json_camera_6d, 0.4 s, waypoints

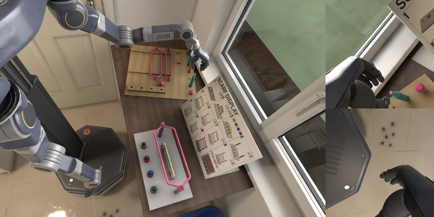R -466 438 1072, -86 9 50, 37 79 49, 96, tips 15 -12 123, 21 106 124, 4 106 125, -13 107 122, -28 104 102. L 195 -227 1034, -12 52 85, -99 -13 -6, 31, tips 15 -24 124, 21 -69 125, 4 -70 125, -12 -70 122, -28 -73 109. Base. Camera 1656, 12 -51 -85
{"right": {"position": [-0.466, 0.438, 1.072], "rotation": [0.350, -0.610, 0.711, 0.374, 0.787, 0.491], "gripper": 0.096, "thumb": [0.015, -0.012, 0.123], "index": [0.021, 0.106, 0.124], "middle": [0.004, 0.106, 0.125], "ring": [-0.013, 0.107, 0.122], "little": [-0.028, 0.104, 0.102]}, "left": {"position": [0.195, -0.227, 1.034], "rotation": [-0.077, 0.846, -0.527, -0.989, -0.131, -0.065], "gripper": 0.031, "thumb": [0.015, -0.024, 0.124], "index": [0.021, -0.069, 0.125], "middle": [0.004, -0.070, 0.125], "ring": [-0.012, -0.070, 0.122], "little": [-0.028, -0.073, 0.109]}, "base": [0.000, 0.000, 0.000]}

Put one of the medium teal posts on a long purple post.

{"right": {"position": [-0.466, 0.438, 1.072], "rotation": [0.350, -0.611, 0.710, 0.374, 0.786, 0.493], "gripper": 0.096, "thumb": [0.015, -0.012, 0.123], "index": [0.021, 0.106, 0.124], "middle": [0.004, 0.106, 0.125], "ring": [-0.013, 0.107, 0.122], "little": [-0.028, 0.104, 0.102]}, "left": {"position": [0.184, -0.181, 1.108], "rotation": [-0.084, 0.847, -0.525, -0.989, -0.134, -0.059], "gripper": 0.030, "thumb": [0.015, -0.024, 0.124], "index": [0.021, -0.070, 0.125], "middle": [0.004, -0.069, 0.125], "ring": [-0.012, -0.071, 0.122], "little": [-0.028, -0.072, 0.109]}, "base": [0.000, 0.000, 0.000]}
